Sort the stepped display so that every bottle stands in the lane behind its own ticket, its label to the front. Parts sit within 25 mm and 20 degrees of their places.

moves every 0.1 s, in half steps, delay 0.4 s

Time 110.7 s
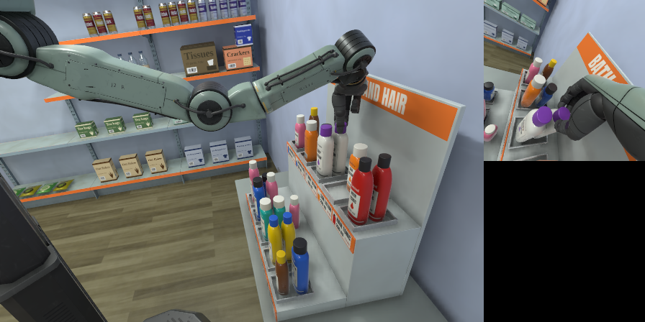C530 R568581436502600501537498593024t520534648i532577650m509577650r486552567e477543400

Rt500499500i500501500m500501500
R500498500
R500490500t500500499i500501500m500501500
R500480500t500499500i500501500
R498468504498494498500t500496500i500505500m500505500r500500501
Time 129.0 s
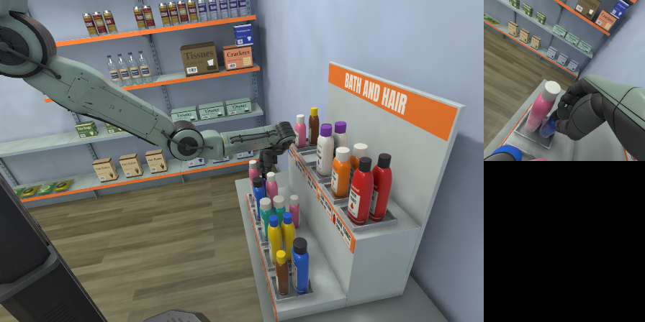C530 R510645483486599499489500599025t520534648i532578650m508577650r487549570e448575420

R511462489500536500500t503528491r500501499
R511464489500536500500
R511464491500536500500
R511466489500536500500m500487495
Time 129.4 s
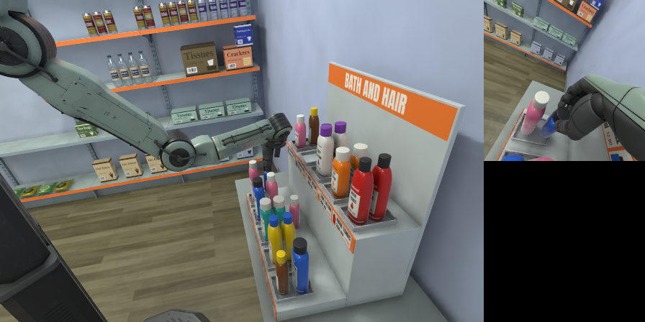C530 R513636481487599502514500599025t520534648i531578650m508577649r487551568e441581416

R511466489500536500500
R511466489500536500500
R511466491500536500500
R509468491500536500500
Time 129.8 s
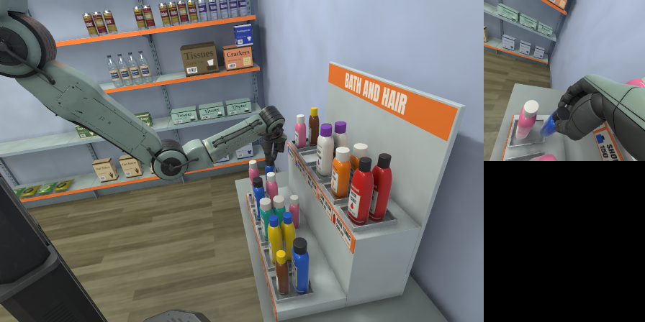C530 R516628479488599506541500591025t520534648i531578650m508577649r487552567e435585414

R509466491498536500500
R509468491498536500500
R511466491500536500500
R511466489500536500500
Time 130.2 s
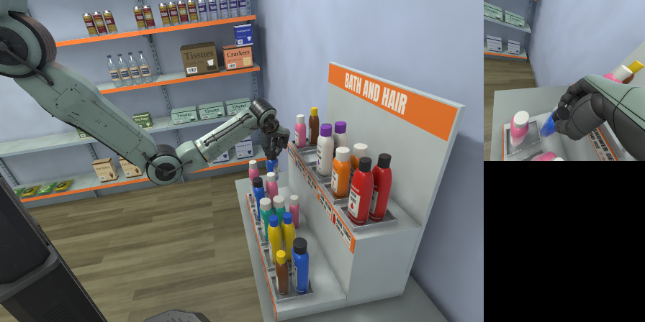C530 R518621477490599510565499576025t520533648i531578650m509577649r487552567e431588413

R511466489500536500500
R509466491500536500500
R509466491498536500500
R511466491498536500500
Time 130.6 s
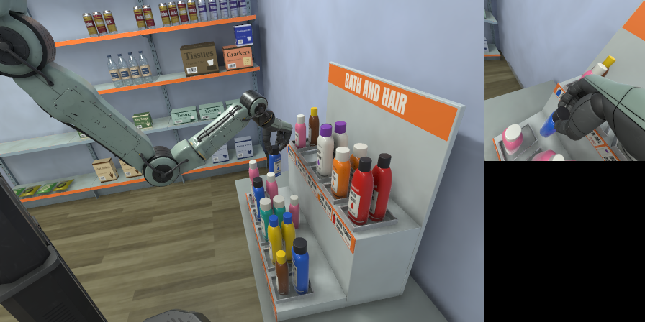C530 R521614475493599512584500555025t520533648i531578650m509577650r487552567e429588414

R511468491498536500500
R511468491498536500500
R511468491500536500500
R511466491500536500500
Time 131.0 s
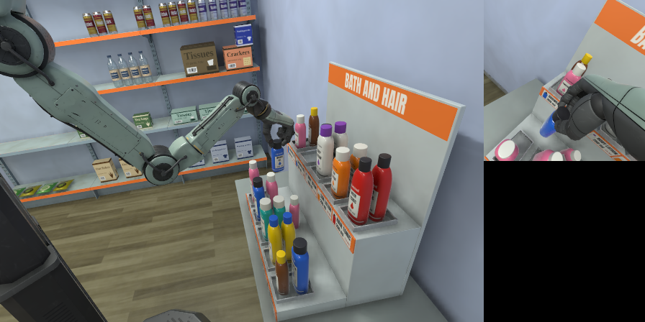C530 R523607472496599513596500529025t520533648i531578650m509577649r487552567e429588416

R511466491498536500500
R511468491498536500500
R513468491498534500500
R513470491498534500500
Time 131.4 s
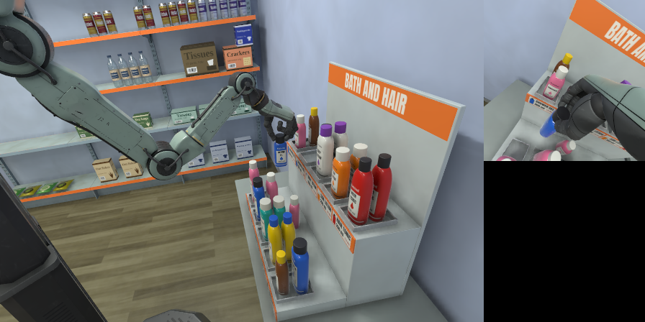C530 R526600470500599514600500502025t520533648i531578650m509577650r487552567e431586420

R515470491500536500500
R515472491500538500500
R517474492498536502500
R519476494498536500500
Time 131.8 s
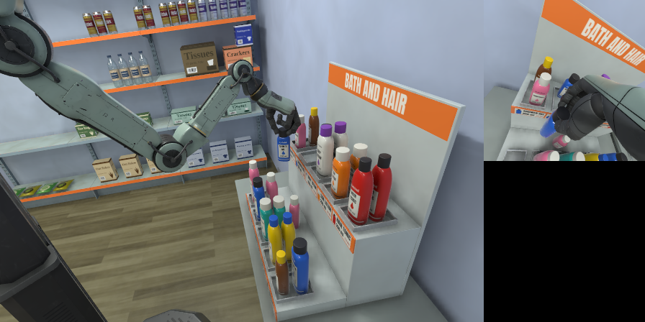C530 R529593468504599513597500474025t520533648i531578650m509577650r487552567e435582426

R521480494498536500500
R523484492500536500500
R525488492500536500500
R527492493498536500500
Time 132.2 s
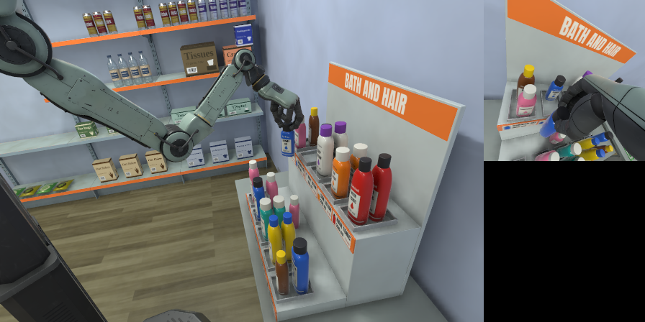C530 R533587466507599511586500448025t520533648i531578650m509577650r487552567e441575432

R529494493498536500500
R531496493500536500500
R531498493500536498500
R531498493500536498500
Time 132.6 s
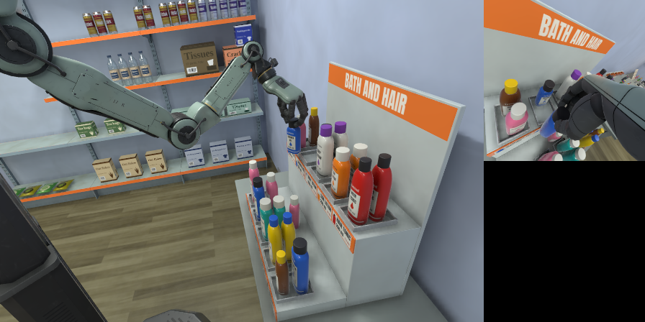C530 R538584465510599509568500426025t520533648i531578650m509577650r487552567e447567437

R529500493500536500500
R529500495500534500500t504528491i497484495
R525500494500532500500
R519498496500526500500
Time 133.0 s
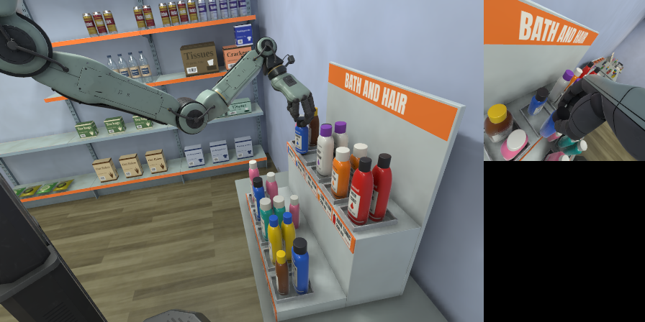C530 R545584463512599505545499410025t520533648i531578650m509577650r487552567e455557441

R511500495500518500500
R504506496
R500510498500502500500
R498508500
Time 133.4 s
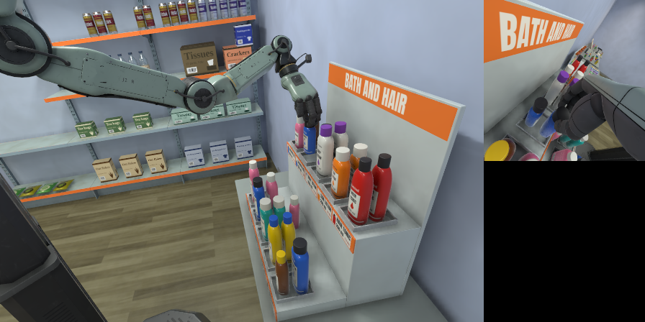C530 R551584462513599502520499402025t520533648i531578650m509577649r487552567e463542444

hold
hold
hold
hold
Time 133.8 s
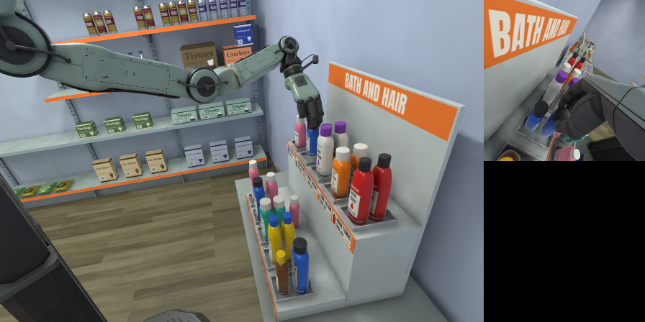C530 R552586461513599501514499401025t520533648i531578650m509577649r487552567e464539445

hold
hold
R500498498
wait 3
R498514502500500502500
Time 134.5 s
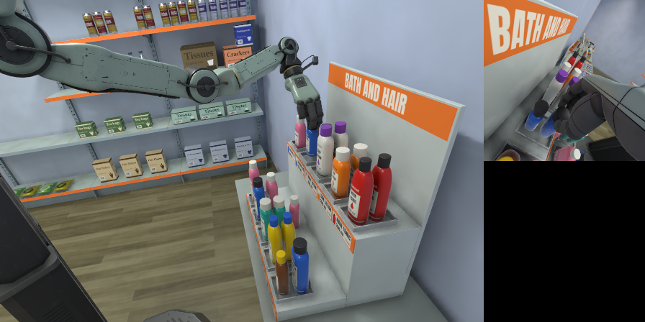C530 R552586461513599501514499401025t520533648i531578650m509577649r487552567e464540444

R498530502
R498530502500500502500
R500522502
R500510500
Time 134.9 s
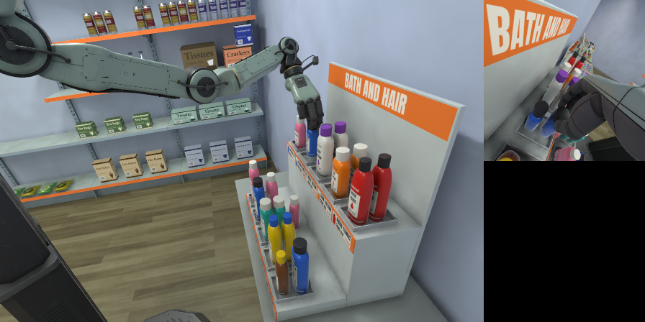C530 R552588461512599501514499401025t520533648i531578650m509577649r487552567e464539444

hold
hold
hold
Rt502521494i498488497m499491497
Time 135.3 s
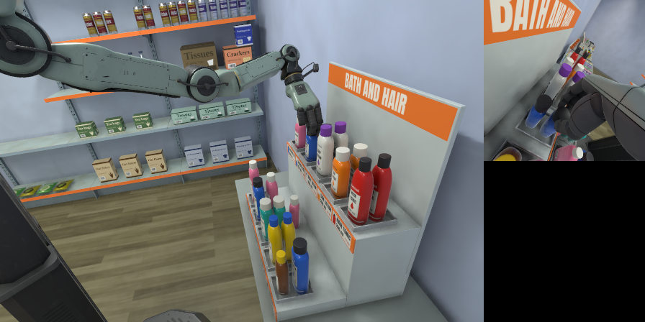C530 R552592462511599501514499401025t520533648i531578650m509577649r487552567e464539445

Rt501507498i499496499m500497499
R500500500t500499500i500501500m500501500
hold
R500490500i500501500m500501500
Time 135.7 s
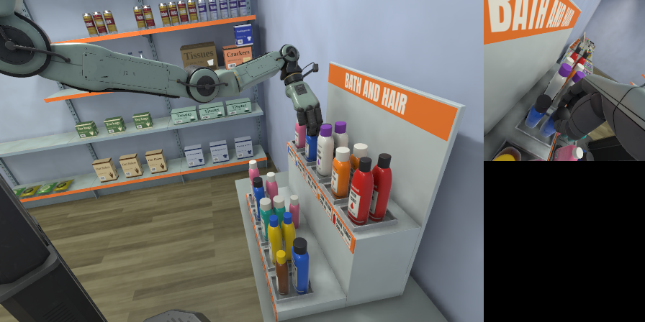C530 R552592462511599501514499401026t520533648i531578650m508577650r487552567e464539445

R500480500t500500499m500501500
R492478497498498498500t500498500i500502500m500503500
R480484494499494494500t500494500i500506500m500507500r500498503
R471498491501490492500t500491500i500509500m500510500r500497507
R465510488501488490500t499492500i499508500m500509500r500497508
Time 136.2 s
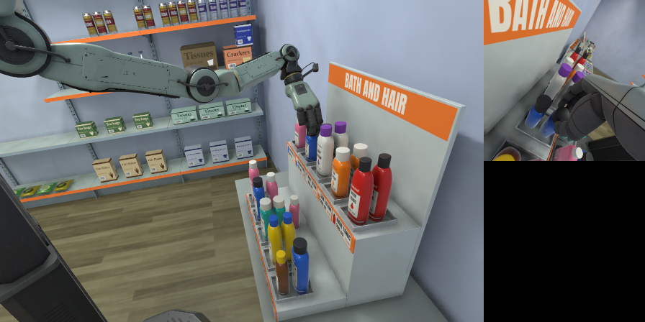C530 R552591462511599501515499401030t520531649i531581650m508579650r487552567e464539445

R465518488501488490500r500498508
R463522488501486490500r500499506
R457530490503484488500
R449540491505482486500
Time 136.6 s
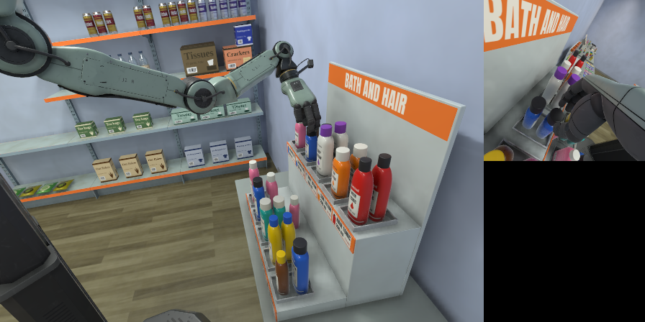C530 R548589460516599502520498402045t520524648i531588650m508588650r487549572e457554441

R445546490506480484500t500501500
R440554492506478484500
R438560494508478485500
R436564496510478485500
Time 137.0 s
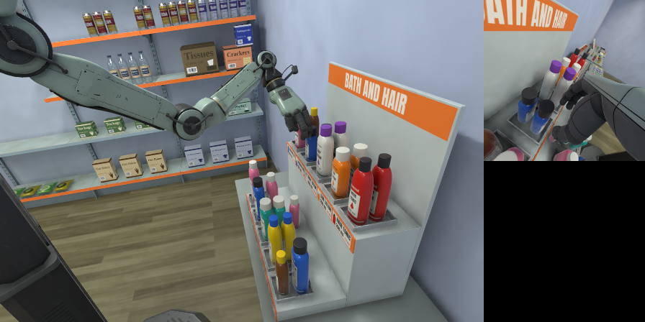C530 R539595458524597506531499405051t519521648i530591650m508591650r487548579e443572434

R436568496510478485500
R440572496510478485500
R448572497509480487500
R460564498509484491500
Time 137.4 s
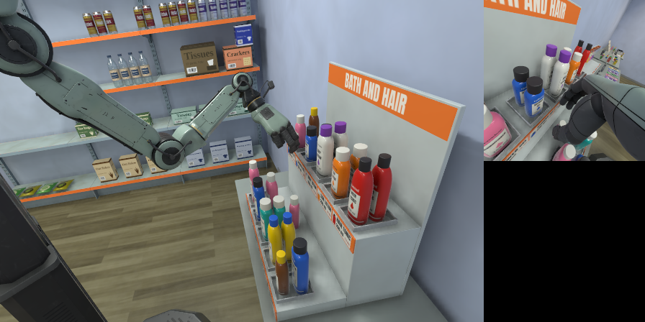C530 R526606456534593516546499411050t520522648i530591650m508591650r487548579e423589422

R478550498
R494530499
R500514502500498500500
R500504500
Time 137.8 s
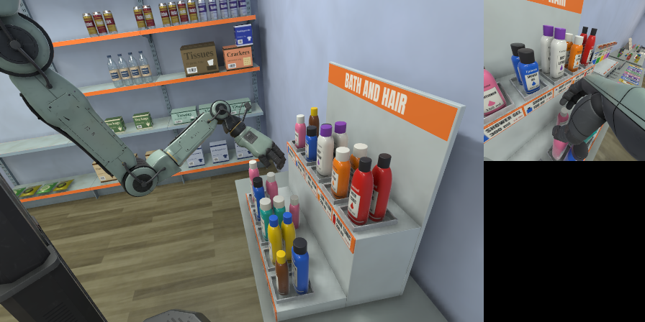C530 R514622456539587529560499420050t519522648i530591650m508591650r487548579e404597409

hold
hold
R500512500t500503500i500496500m500497500
R500526500t500506500i500492500m500493500
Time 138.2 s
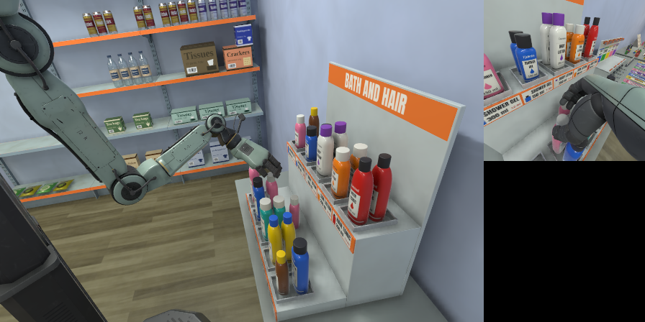C530 R513627456539587531562500422050t519522648i530591650m508591650r487548579e402598407

R500532500t500509500i500489500m500490500
R500528500t500511500i500489500m500489500
R500518498t500510500i500493499m500489500
R500510498t500510500i500493499m500495500
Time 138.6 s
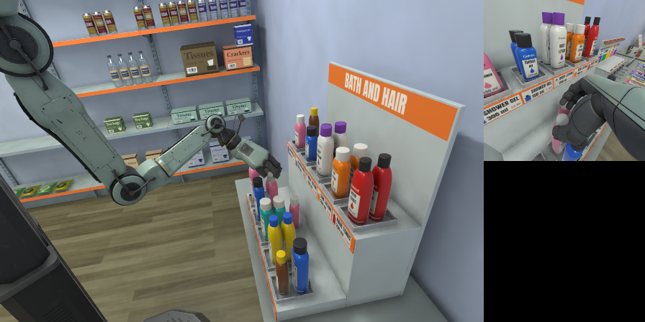C530 R512629456539587531562500422047t520523648i530589650m508590650r487548579e402598407

Rt500504499m500497499
Rt501517494i499489497m499491496r500501497
Rt503530488i497483494m499485493r500500496
Rt503534486i497482493m499483492
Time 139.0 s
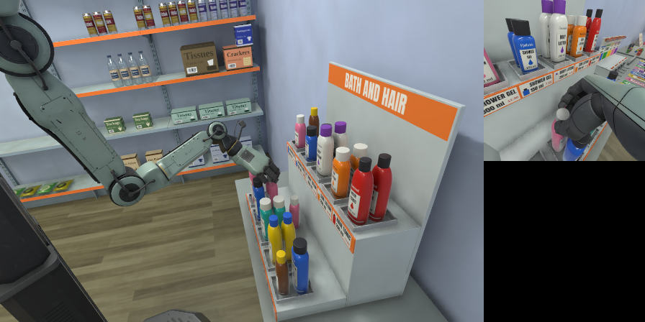C530 R513634456540586531562500422026t520533649i531577650m508578651r487548579e401598406

Rt503535486i497481493m499482492r500500497
Rm499482493r500500497
R498502500r500500497
R500496500r500501497
